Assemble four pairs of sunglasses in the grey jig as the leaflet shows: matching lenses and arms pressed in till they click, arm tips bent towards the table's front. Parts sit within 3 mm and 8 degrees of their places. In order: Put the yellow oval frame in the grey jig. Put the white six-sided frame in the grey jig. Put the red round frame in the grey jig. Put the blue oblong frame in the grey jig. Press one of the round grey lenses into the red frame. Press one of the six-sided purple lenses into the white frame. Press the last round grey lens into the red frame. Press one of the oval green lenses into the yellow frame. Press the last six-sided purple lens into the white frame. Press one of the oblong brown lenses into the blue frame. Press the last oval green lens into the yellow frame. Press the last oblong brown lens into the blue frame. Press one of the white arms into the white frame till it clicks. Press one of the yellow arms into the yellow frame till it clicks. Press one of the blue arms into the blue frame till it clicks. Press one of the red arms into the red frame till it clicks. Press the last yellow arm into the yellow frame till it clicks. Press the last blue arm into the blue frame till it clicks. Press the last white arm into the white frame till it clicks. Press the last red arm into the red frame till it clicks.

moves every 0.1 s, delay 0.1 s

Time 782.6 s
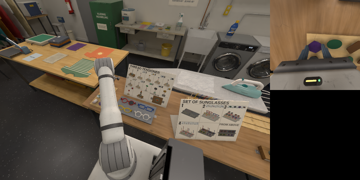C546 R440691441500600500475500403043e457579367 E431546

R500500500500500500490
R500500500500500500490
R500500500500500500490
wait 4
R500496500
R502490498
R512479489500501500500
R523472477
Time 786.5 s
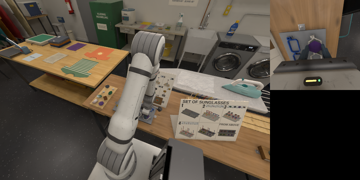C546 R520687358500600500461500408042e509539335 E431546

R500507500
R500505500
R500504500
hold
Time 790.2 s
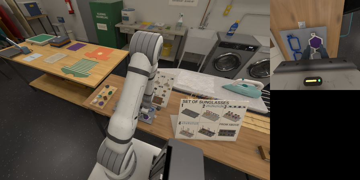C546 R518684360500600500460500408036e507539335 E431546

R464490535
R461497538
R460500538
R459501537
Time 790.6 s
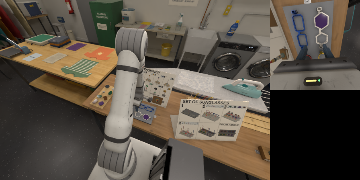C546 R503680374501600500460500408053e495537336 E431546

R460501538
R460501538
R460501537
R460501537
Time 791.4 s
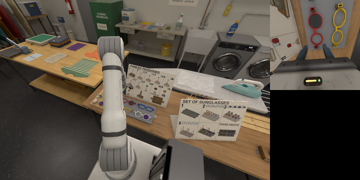C546 R469681406500600500460500408053e474547350 E431546

R461500537
R460500537
R460501538
R460501538500499501500
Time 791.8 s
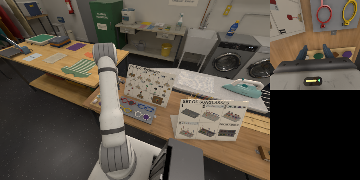C546 R453681421500600500460500408053e465556356 E431546

R460501538
R460501537
R461501536501500500500
R466501533
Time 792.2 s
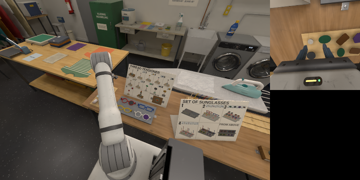C546 R436681437500600499461499408053e457569362 E431546

R471503527
R481507518
R489510510
R496507504
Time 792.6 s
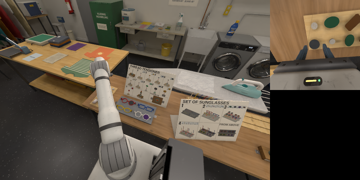C546 R426683447500600500461500408053e451583367 E431546

hold
hold
hold
R501508500
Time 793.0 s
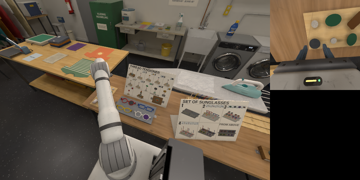C546 R425684447500600500461500408053e450586368 E431546

R501515500
R500518500
R500513501
R500507500
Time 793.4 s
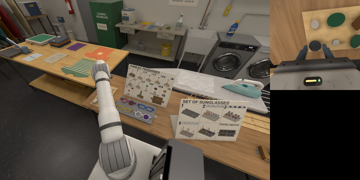C546 R425690447500600500461500408053e450589368 E431546

hold
hold
R500500500500500500460
R500500500500500500460
R500500500500500500460
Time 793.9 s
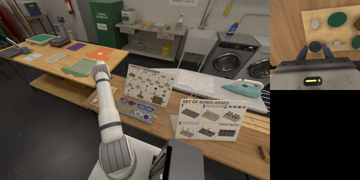C546 R425691448500600500461500408051e450590369 E431546

R500499500500500500460
R500499500500500500490
R500500500500500500490
R500500500500500500490
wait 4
R500496500
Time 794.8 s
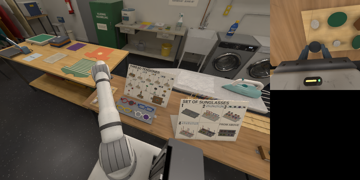C546 R425691448500600500461500408043e450590369 E431546

R502490498
R511479490
R522472479
R533477469
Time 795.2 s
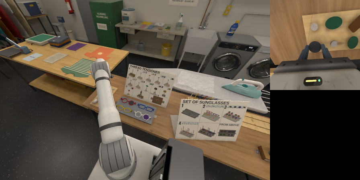C546 R428686445500600500461500408043e451585367 E431546

R539490462
R542499459
R542501458
R543501458
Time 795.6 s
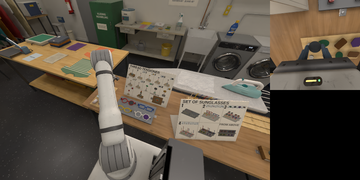C546 R444682429500600500461500408043e459565361 E431546

R543502458
R542502459
R541502460
R538502463
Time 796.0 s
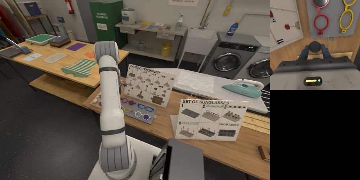C546 R461683412500600500461500408043e468553354 E431546

R533503468
R522507478
R512510488
R505508496
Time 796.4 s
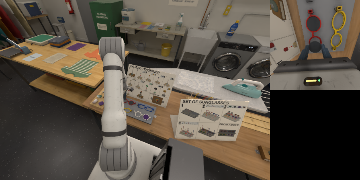C546 R473685401500600500461500408043e475548351 E431546

hold
hold
hold
R500505500
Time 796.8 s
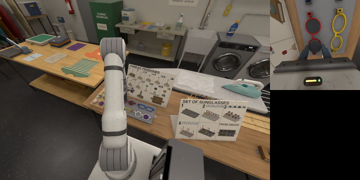C546 R474686400500600500461500408043e476549351 E431546

R500510500
R500511501
R499508501
R500505500
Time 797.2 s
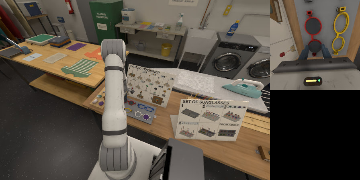C546 R474690400500600500461500408043e476551353 E431546

R500503499
R500502500
hold
hold
R500501500500500500510
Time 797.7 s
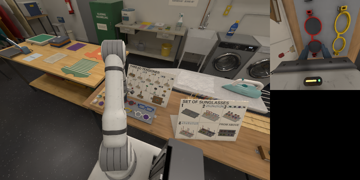C546 R474690401500600500461500408043e476552354 E431546

R500500500500500500507
R500497500
R499494500
hold
hold
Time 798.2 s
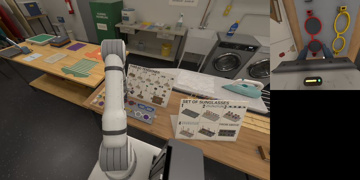C546 R474689400500600500461500408050e476551353 E431546

hold
hold
hold
R500500500500500500471
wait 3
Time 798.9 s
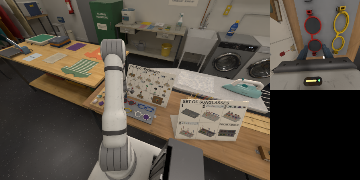C546 R474689400500600500461500408048e476551353 E431546

hold
hold
hold
hold
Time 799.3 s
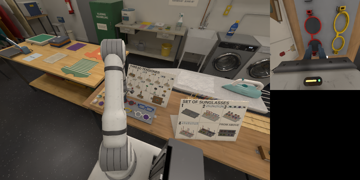C546 R474689400500600500461500408021e476551353 E431546

R500501500
R500504500
R500507500
R500508500
R500509500
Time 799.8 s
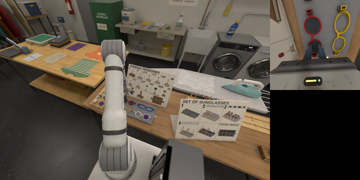C546 R474690401500600500461500408021e475551354 E431546

R500512500
R500513500
R500513500
hold
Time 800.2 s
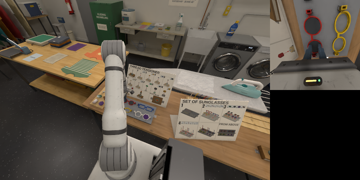C546 R474691401500600501461501408021e475552355 E431546

hold
R500501500499500500523
R498489501
R486477503500498500500
R472471505501496500500
R458479508500495500500
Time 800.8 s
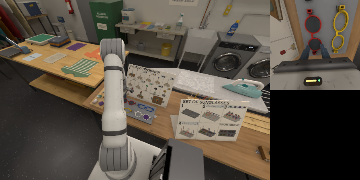C546 R471686401500600500462500408042e474549351 E431546

R450491511500496500500
R447498512500496500500
R446501512500495500500
R446501512500495501500
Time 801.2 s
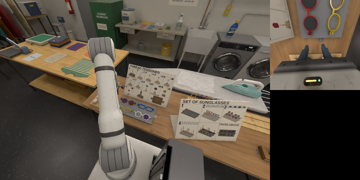C546 R452681405501600500467500405044e464548349 E431546

R446501512500495501500
R447501511500496501500
R448501511500496500500
R453502510500495500500
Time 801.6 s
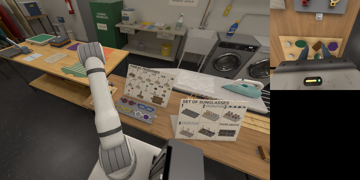C546 R430681410500600500474500403044e451554351 E431546

R461503509500495501500
R474506506
R486509503
R495508501
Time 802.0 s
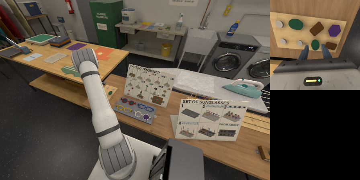C546 R414682414500600500480500402044e443561352 E431546

hold
hold
hold
R499507499500501500500
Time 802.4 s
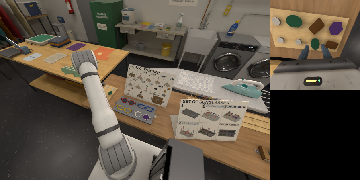C546 R412684414500600500480500402044e442562353 E431546

R499515499500503500500
R499517500
R500513501
R500507500
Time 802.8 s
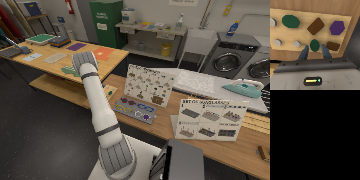C546 R412689414500600500477500403044e441565354 E431546

hold
R500500500
hold
R500500500500500500460
R500500500500500500460
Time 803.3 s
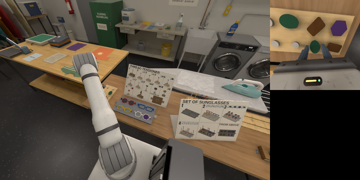C546 R412691414500600500477500403044e441567355 E431546

R500500500500500500460
R500499500500500500460
hold
hold
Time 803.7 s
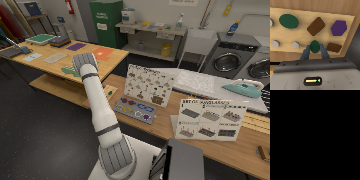C546 R412691414500600500477500403034e441567355 E431546

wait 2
R500496500
R502491499
R513480493500501500500
R526472485500503500500
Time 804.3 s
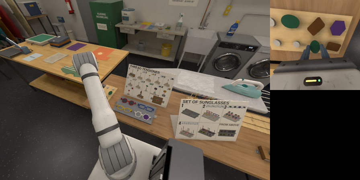C546 R413689413500600500477500403034e441565354 E431546

R539477478500503500500
R547490473500503499500
R551499471499503499500
R551501471499504500500
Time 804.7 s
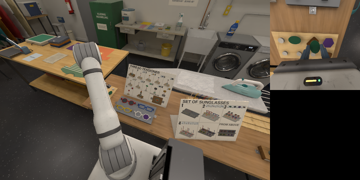C546 R429681404500600500473500404034e449553349 E431546

R552501471500504500500
R552501471500503499500
R551502471500503499500
R551502471500503499500
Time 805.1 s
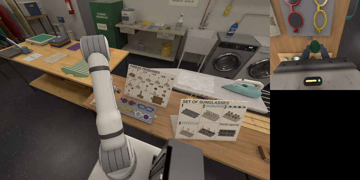C546 R450682392500600500468500405034e461545345 E431546

R551501471500504500500
R550501471499504500500
R546502474499503499500
R539504478500503499500
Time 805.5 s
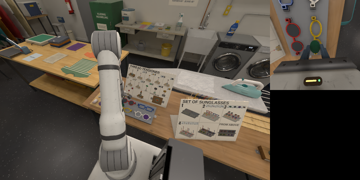C546 R471683380499600500463500407034e473540342 E431546

R526507485
R515510492
R506507497
hold
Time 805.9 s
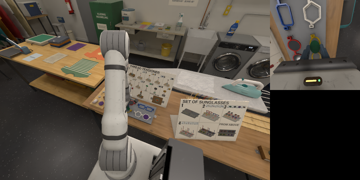C546 R481686374500600500461500408034e480540342 E431546

hold
R499500500
hold
hold
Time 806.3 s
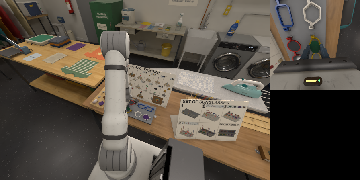C546 R481686374500600500461500408034e480540343 E431546

R500505500
R500510499
R500511500
R500508500
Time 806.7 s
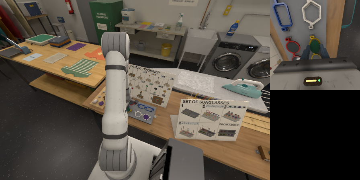C546 R481689374500600500461500408034e480542344 E431546

R500505500
R500504500
hold
hold
R500501500500500500510
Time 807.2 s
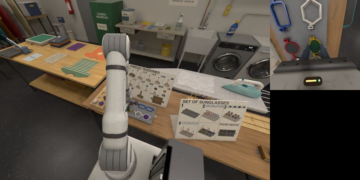C546 R481691374500600500461500408034e480543346 E431546

R500500500500500500507
R500497500
R500494500
hold
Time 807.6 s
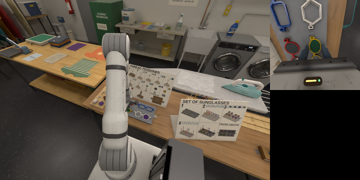C546 R481690374500600500461500408041e480543346 E431546

hold
hold
hold
hold
R500499500500500500471
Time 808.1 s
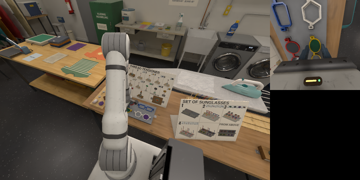C546 R481689374500600500461500408041e480542345 E431546

hold
hold
hold
hold
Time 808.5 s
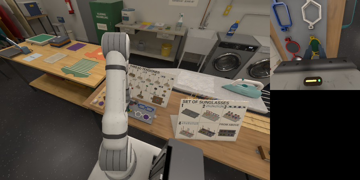C546 R481689374500600500461500408017e480542345 E431546

hold
R500502500
R500505500
R500507500
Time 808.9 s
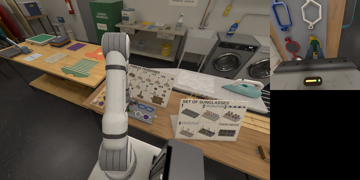C546 R481689374500600500461500408012e480542345 E431546

R500508500
R500509500
R500512500
R500513500
